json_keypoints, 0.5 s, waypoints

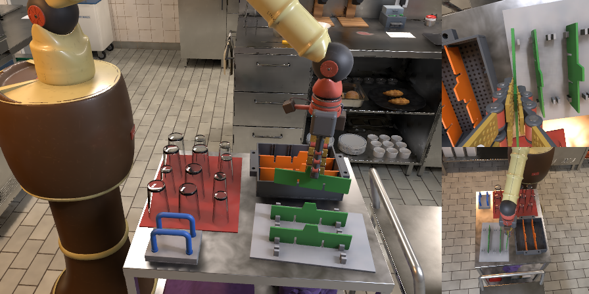R 711 -308 137, 1 0 -100, -27 -96 0, 3. Base. Camera 460 -1072 699, 2 84 -54, 100 -2 0
{"arm": {"points": [710.1, -308.0, 256.9, 714.0, -296.8, 137.0, 707.7, -319.1, 136.9]}, "base": [0.0, 0.0, 0.000]}

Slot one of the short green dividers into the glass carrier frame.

{"arm": {"points": [736.0, -232.7, 270.8, 744.3, -227.7, 150.7, 726.8, -238.7, 150.8]}, "base": [0.2, 0.6, 0.000]}
